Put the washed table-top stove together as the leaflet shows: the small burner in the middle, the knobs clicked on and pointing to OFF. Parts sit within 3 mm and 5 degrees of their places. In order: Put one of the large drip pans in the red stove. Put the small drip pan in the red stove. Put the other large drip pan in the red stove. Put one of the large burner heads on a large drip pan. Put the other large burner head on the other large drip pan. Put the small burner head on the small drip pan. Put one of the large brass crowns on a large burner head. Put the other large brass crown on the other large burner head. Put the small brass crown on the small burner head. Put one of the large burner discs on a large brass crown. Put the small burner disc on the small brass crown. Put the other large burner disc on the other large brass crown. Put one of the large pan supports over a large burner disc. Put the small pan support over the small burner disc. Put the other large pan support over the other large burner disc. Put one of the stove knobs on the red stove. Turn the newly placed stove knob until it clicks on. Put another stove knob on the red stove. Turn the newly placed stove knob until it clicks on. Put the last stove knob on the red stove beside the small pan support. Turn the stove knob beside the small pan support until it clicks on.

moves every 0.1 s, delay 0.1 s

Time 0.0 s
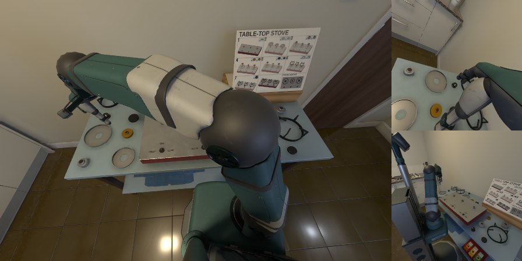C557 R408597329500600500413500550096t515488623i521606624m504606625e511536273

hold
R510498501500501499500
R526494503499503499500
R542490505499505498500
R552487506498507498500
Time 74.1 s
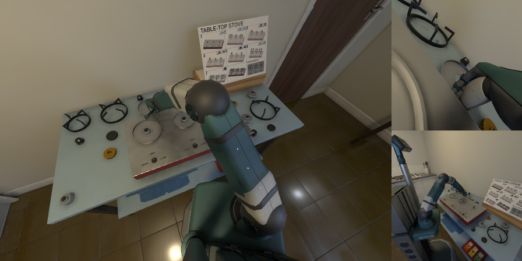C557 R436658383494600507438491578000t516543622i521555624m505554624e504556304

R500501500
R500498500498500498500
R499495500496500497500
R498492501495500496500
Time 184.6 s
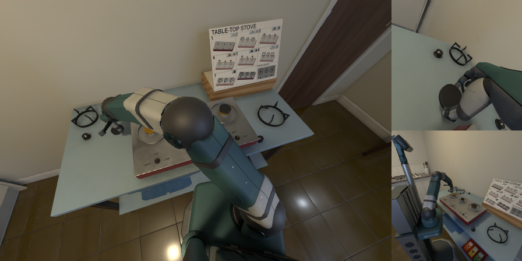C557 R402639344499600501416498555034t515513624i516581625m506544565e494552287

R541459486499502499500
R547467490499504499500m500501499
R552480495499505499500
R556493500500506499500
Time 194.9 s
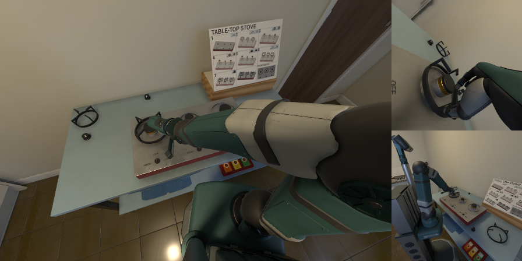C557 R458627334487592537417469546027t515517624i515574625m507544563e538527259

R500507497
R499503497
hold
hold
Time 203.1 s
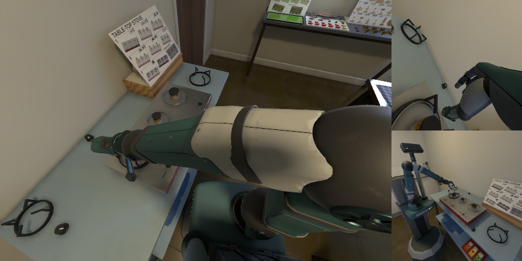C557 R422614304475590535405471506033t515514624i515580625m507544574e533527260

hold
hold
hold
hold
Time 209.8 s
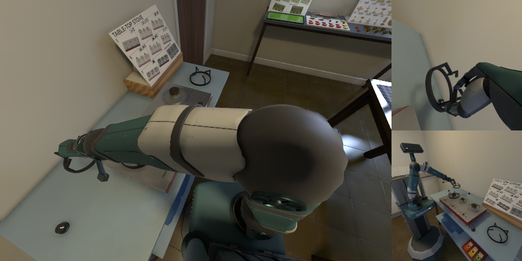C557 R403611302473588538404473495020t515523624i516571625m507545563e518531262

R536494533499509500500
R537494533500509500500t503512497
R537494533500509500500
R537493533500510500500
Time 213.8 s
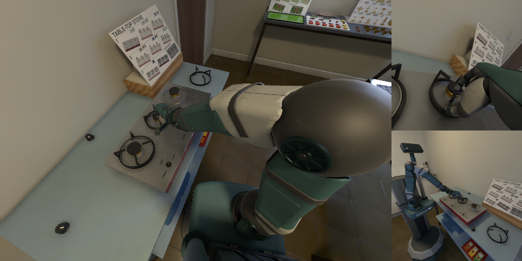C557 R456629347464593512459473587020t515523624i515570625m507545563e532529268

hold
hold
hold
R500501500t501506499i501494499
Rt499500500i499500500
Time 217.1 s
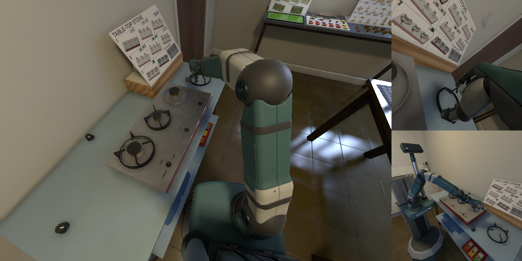C557 R497624425499594534467468589038t515510624i515583625m507544574e531545306

R528510551503500493500
R525520547503500493500
R520530538503500495500
R514537525502500497500
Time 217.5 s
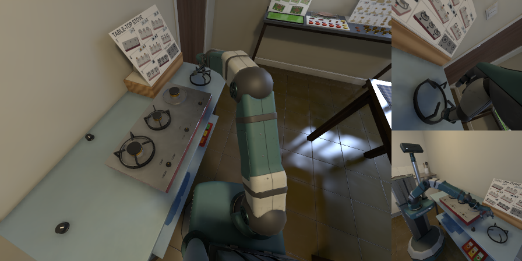C557 R508628446509593536464469588038t515510624i515583625m507544574e532559320

R507536513502500498500
R503531505
R501521502
R501510500
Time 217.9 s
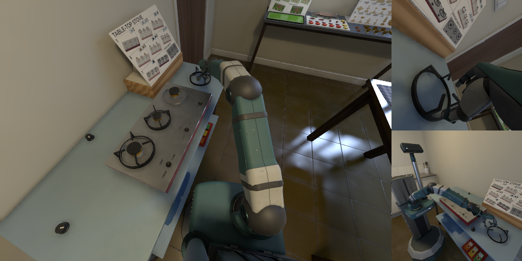C557 R512642453512592538463469588038t515510624i515583625m507544574e533570327

R500503500500500500500
hold
hold
R500506499
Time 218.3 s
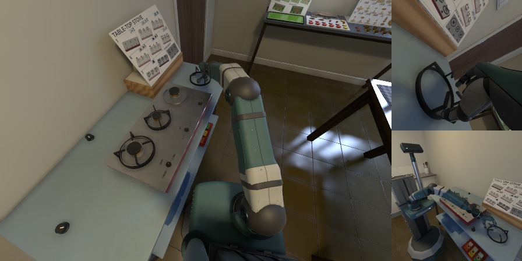C557 R512644453512592538463469587038t515510624i515583625m507544574e533571328

R500513499
R500516500
R500513500
R500507499
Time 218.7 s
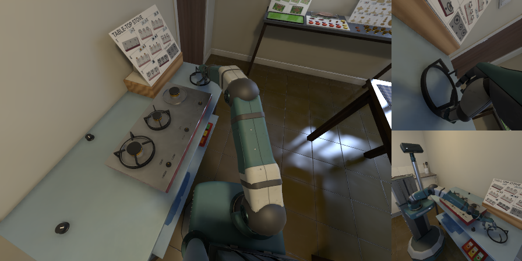C557 R512649453512592538463469587038t515510624i515583625m507544574e533573329

hold
hold
Rt500507500i500494500
Rt500502500i500498500
Rt501507500i501494500m500500499
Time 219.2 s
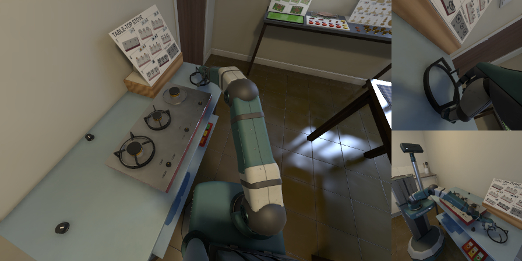C557 R512650453512592538463469587037t515511624i515582625m507544574e533574329

Rt500509500i500495500m499500500
Rt500509500
Rt500499500i500501500
Rt501503499i501495499
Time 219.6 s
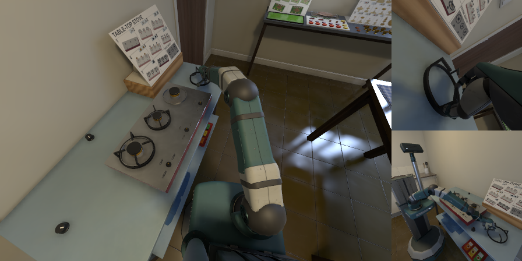C557 R512650453512592538463469587028t515518624i515578625m506544574e533574329

Rt501509498i501489498m501500497
R500499500t501514498i501485498
R500492500t501513498m500500497
R500483500t501514498i501485498m500500497
R500471500m500500497
R499461498m500500497
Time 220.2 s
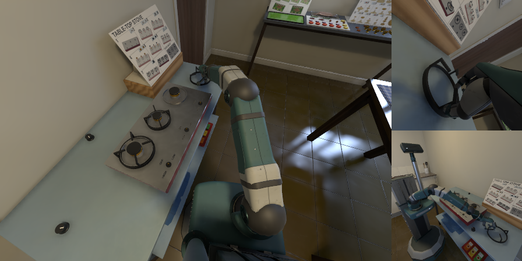C557 R512648452512592537463469588026t515518624i515576625m506544570e533572328

R497454495m500500497
R495453490501499500500
R490456482501498500500m500500497
R486460475500497500500
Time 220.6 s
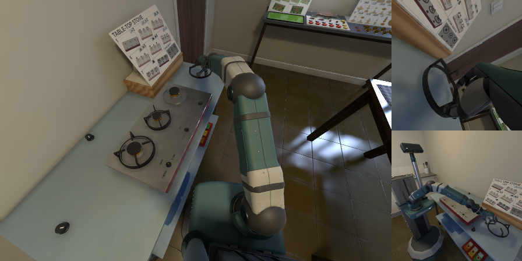C557 R512631451512592538462469587026t515518624i515575625m506544566e533564324

R482468467500497500500m500500497
R480478462500496500500
R477486459500495500500
R476490458500495501500
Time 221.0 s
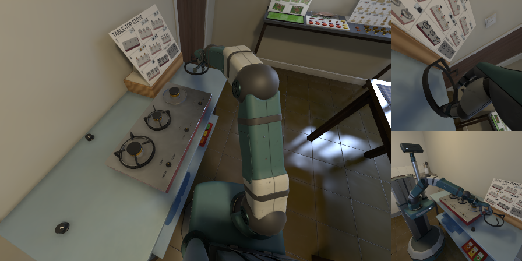C557 R505618438510592538458469585026t515518624i515575625m506544563e532551312

R476493457500495501500
R476494457500495500500
R476494457500494500500
R476494456500494500500
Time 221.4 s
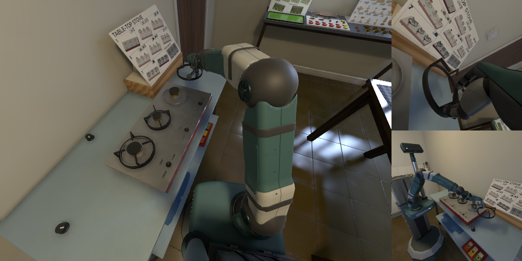C557 R495615421507592539452469582026t515518624i515575625m506544563e531541300

R475494456500494501500
R475495457500494501500
R475498457499493500500
R477503459499493500500
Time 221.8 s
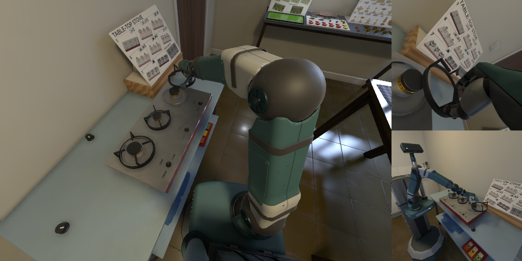C557 R485613403503592540445468578026t515518624i515575625m506544563e531535288

R482516468500495501500
R488528480500497501500
R493530490
R496523496500499500500
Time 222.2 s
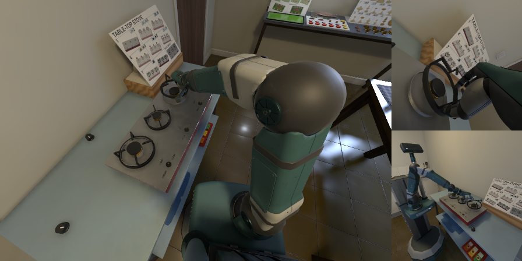C557 R478619391501592539440469574026t514518624i515575625m506544563e531533283

R499512498
hold
hold
hold
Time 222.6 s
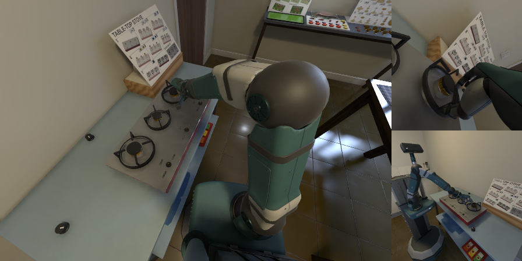C557 R478626390501592539439469573026t514518624i515575625m506544563e529534285

R499499500
R499500500501500501500
R499503502
R499507503
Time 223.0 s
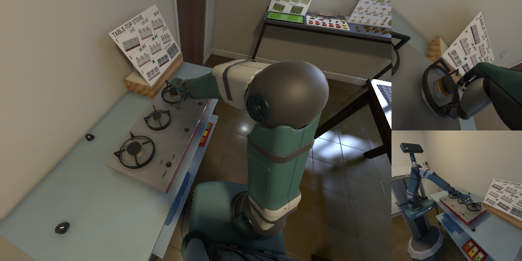C557 R477626390500592539439469573026t514518624i515575625m506544563e529534286

R499508502500500501500
R499507499499501502500
R498503497498503504500
R497501497496505507500
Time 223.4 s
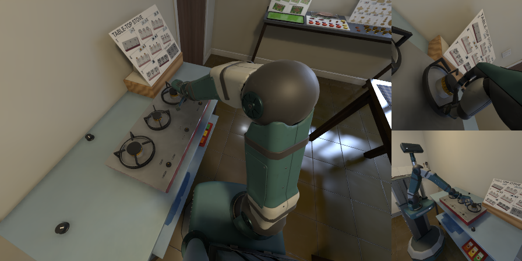C557 R477629390500592539440469574026t514518624i515575625m506544563e528535288

R497499498495507510500
R497498498494508511500t503515497m500501500
R497498497494508511500
R497499498495507510500
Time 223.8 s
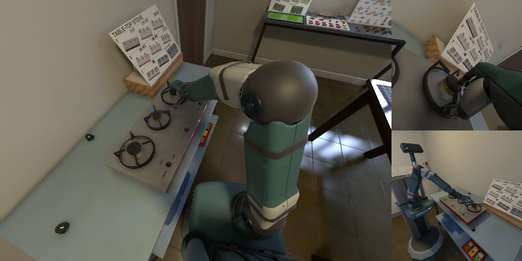C557 R475630389492594532451468581026t515518624i515575625m506544563e528535288

R497499498496506508500
R498499499497504506500
R499500499
R500502499500501502500
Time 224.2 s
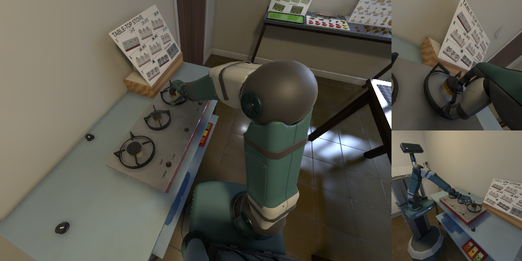C557 R474630388484595527462469587026t516518624i515575625m506545563e528535288

hold
Rt500515497
hold
hold
R502500500501499499500
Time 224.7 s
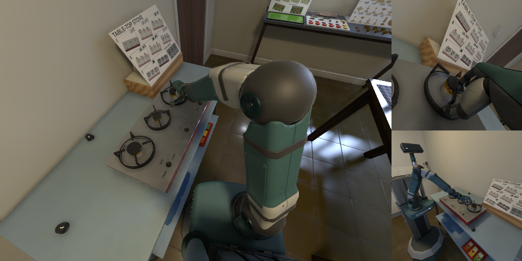C557 R474630388482595527463468587026t516519624i515575625m506545563e528536288

R502501499501498497500t500511498i501489498
Rt500504500i500496500
Rt500499500i500501500
R501501500t500497500i500503500
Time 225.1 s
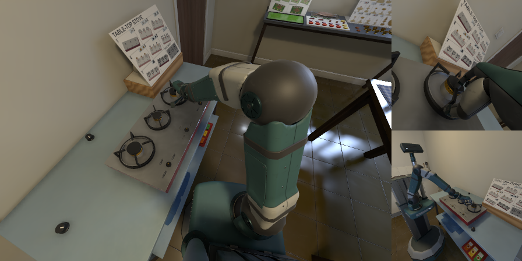C557 R474630388484595527461469586027t515519624i515576626m506545563e528535288

Rt501495500i500504500
Rt500491500i500508500m500499505
Rt500493500m500500506
Rt500497500i501504500m500500506
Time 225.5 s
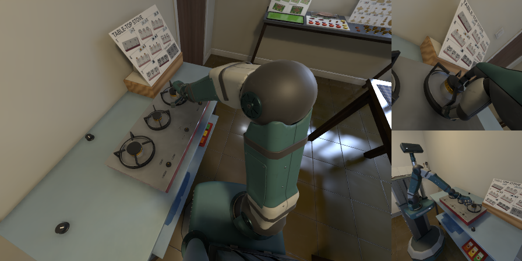C557 R474631388484595527461469586035t515513624i515581626m506545564e528535288

R500498500i500500499m500500506
R500487500i500499500m500499505
R501474501
R505462503499501499500m500500502
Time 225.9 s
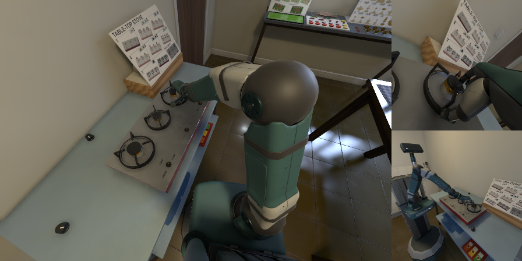C557 R474629388485595527461469587039t515510624i515584625m506544572e528535287

R511460508497502498500t500505500i500495500m500500501
R522478517493505497500i500496500
R534503525489508495500i500496500
R541520531487509494500t499503500i500495500
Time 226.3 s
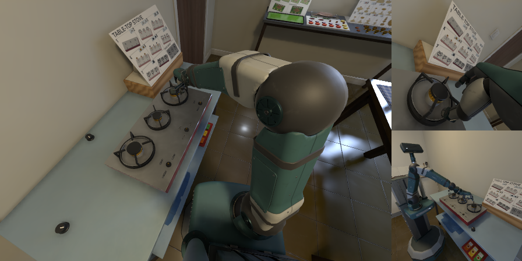C557 R479615392488596524463473589034t516513624i515581626m506544574e531533283

R542523532487508494500t500503500
R543524531488508495500t500501500
R544525531488508496500t501507499i501493499m500500498
R544525531488508496500t500502500i500497500m499500500
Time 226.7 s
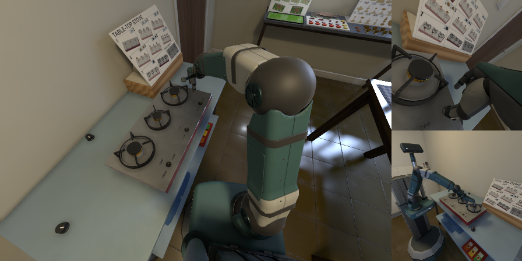C557 R496624403497600506473494596029t515516624i515576626m506544574e532539296

R543525531487508496500i500501500m500500501
R541526529488507497500m500500501
R538529527489506498500
R529532519492504498500
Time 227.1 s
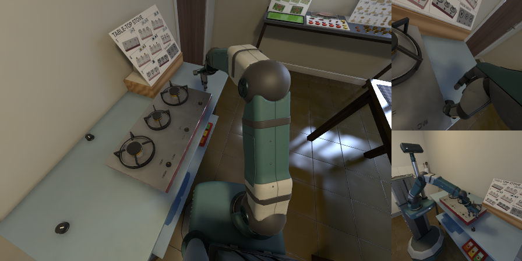C557 R512635414502599487484513598026t515518624i515575625m506543574e534549311

R517534511496503499500
R508530504
R503524502500500500500
R501514500
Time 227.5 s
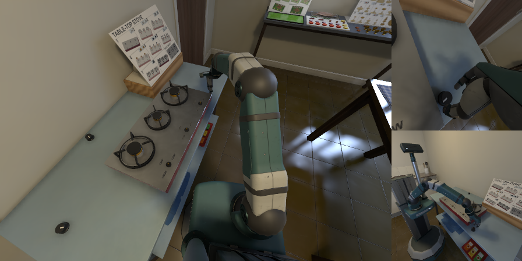C557 R520648419502598479489521597026t515518624i515576625m506544574e536559320

hold
hold
hold
R501506501
